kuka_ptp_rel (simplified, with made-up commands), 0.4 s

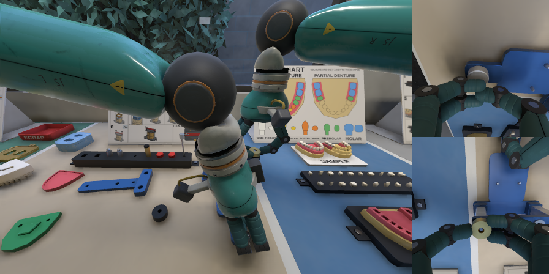R joints 67 39 -54 94 -110 98 151, 466 -115 882, 0 0 -100, -2 100 0, 16, tips 0 -18 128, 12 15 130, -12 15 130. L joints 80 30 -86 106 -108 58 94, 337 -74 824, -1 -35 -94, 100 -1 -1, 0, tips 0 2 127, 12 -2 128, -12 -3 129. Torso joints 485. Base. Head 0 28. Camera 199 0 1070, 88 0 -47, 0 -100 0

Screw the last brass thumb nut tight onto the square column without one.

R: PTP_REL {A1 -0.07, A2 0.02, A3 -0.01, A4 0.26, A5 -0.26, A6 0.04, A7 2.04}
R: GRIP(18.0)
R: SET_thumb({thumb_x 0.0, thumb_y -13.4, thumb_z 6.6})
R: SET_index({index_x 0.0, index_y 11.9, index_z 5.7})
R: SET_middle({middle_x 0.0, middle_y 12.3, middle_z 5.5})
L: GRIP(0.4)
